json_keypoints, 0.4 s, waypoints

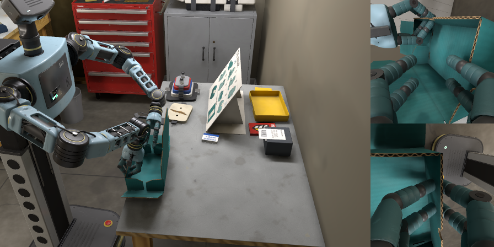R 388 -64 852, -24 -4 -97, -97 -11 24, 0, tips 18 -2 128, 19 10 129, -19 12 130, -19 0 127. L 433 81 895, 5 -90 -44, -20 42 -89, 37, tips 19 26 131, 19 -28 131, -19 -27 131, -19 28 131. Base. Camera 824 -1050 1826, -17 80 -58, 98 20 -1
{"right": {"points": [416.2, -59.3, 968.1, 397.6, -62.5, 849.2, 378.3, -64.6, 854.0], "thumb": [18.4, -2.0, 127.9], "index": [18.6, 10.3, 129.3], "middle": [-18.6, 11.7, 129.6], "ring": [-18.6, -0.4, 127.4]}, "left": {"points": [426.6, 189.0, 947.5, 427.4, 93.2, 869.7, 438.8, 69.3, 920.5], "thumb": [18.9, 25.6, 130.7], "index": [18.6, -27.9, 131.1], "middle": [-18.6, -27.5, 131.3], "ring": [-18.6, 27.7, 130.9]}, "base": [0.0, 0.0, 0.000]}

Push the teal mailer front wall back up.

{"right": {"points": [416.6, -58.7, 968.3, 397.8, -61.8, 849.4, 378.5, -63.8, 854.2], "thumb": [18.4, 6.0, 123.9], "index": [18.6, -5.7, 121.3], "middle": [-18.6, -5.3, 121.6], "ring": [-18.6, 11.5, 120.5]}, "left": {"points": [425.3, 188.2, 943.1, 424.2, 94.3, 860.7, 438.5, 65.7, 922.5], "thumb": [18.8, 37.7, 131.8], "index": [18.6, -27.7, 131.2], "middle": [-18.6, -27.9, 131.4], "ring": [-18.6, 31.8, 131.9]}}
